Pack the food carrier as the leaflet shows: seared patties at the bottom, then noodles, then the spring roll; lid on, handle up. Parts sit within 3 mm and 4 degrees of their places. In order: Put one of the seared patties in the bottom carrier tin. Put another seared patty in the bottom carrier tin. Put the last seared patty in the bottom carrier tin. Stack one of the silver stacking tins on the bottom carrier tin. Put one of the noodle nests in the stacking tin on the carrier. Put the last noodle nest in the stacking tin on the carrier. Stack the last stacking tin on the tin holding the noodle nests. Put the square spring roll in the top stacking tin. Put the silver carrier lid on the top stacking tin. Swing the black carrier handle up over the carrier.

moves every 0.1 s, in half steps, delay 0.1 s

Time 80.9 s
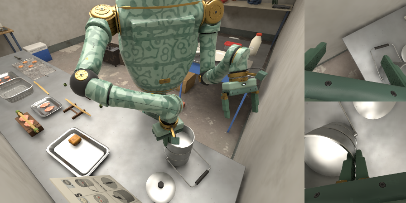C541 R512644343500600500408500460004e443573357 L584611353513582445403500477110e574619433

hold
hold
R498500501500500500514
hold
hold
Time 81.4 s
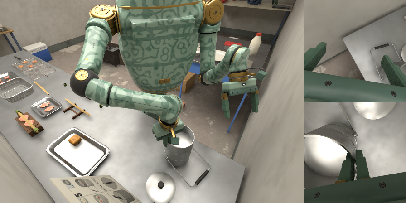C541 R512644343500600500408500460018e444573357 L584611353513582445403500477110e574619433

hold
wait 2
R500482500
R500464500
R500448500
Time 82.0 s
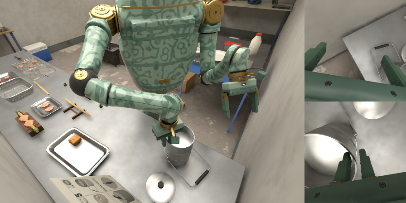C541 R512642343500600500408500460018e443573357 L584611353513582445403500477110e574619433

R497440503500502500500
R481438505501508502500
R461450509501512502500
R432470515500518500500
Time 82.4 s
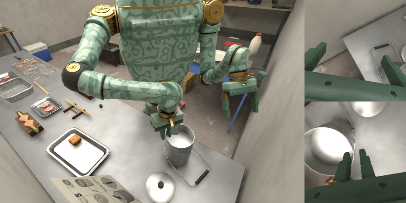C541 R510630344500600500407500463018e440566355 L584611353513582445403500477110e574619433

R409488522500520500500
R394496526501522502500
R390500527501522502540
R390500527503524500540
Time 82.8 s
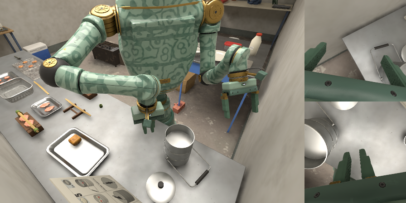C541 R491627348500600499403500477018e423564358 L583611353513582445403500477110e574619433

R390500527503524500540
R390500527501522502515
R390502527501522502500
R390502527500524500500
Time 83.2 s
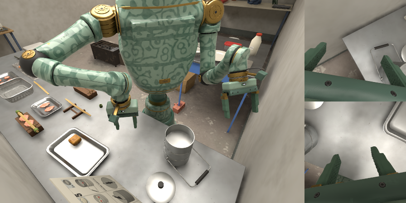C541 R468627354500600500400500493062e401562370 L583611353513582445403500477110e574619433

R390502527500524500500
R391500529501522502500
R393500528501522502500
R390500527501524502500
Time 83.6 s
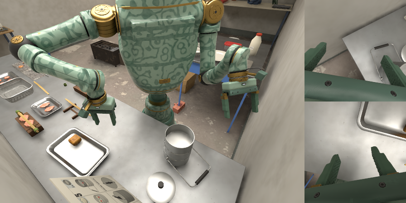C541 R442628360501600500401501512062e380554393 L583611353513582445403500477110e574619433

R390502527501524502500
R391506526500522500500
R391514526500522500500
R396528525501524502500
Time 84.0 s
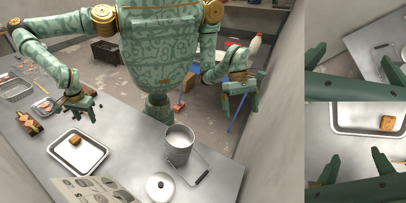C541 R419629366501600500404501529062e373543412 L583611353513582445403500477110e574619433

R403540524501524502500
R413560521500522500500
R426576518500522500500
R448588513498522501500
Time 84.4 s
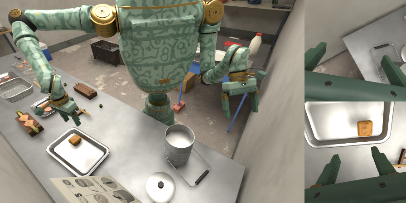C541 R400641370501600500410500544062e372540418 L584611353513582445403500477110e574619433

R468592509498522501500
R484574506498516501500
R494548502500510500500
R498522501
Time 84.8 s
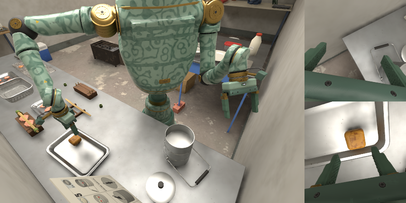C541 R395656372500600500416500554062e373545413 L583611353513582445403500477110e574619433

hold
hold
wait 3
R503500500
hold
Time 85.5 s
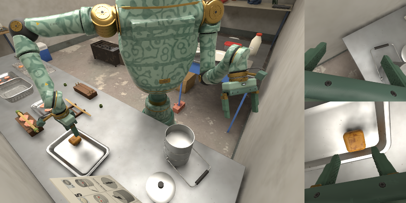C541 R395658372500600500417500555062e373547411 L583611353513582445403500477110e574619433

hold
hold
R499510498
R496524495
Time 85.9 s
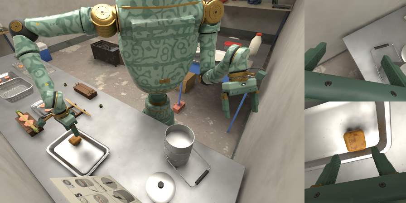C541 R396658371500600500417500555062e373547411 L583611353513582445403500477110e574619433

R495542494
R492554494
R495554497500500503500
R499544498
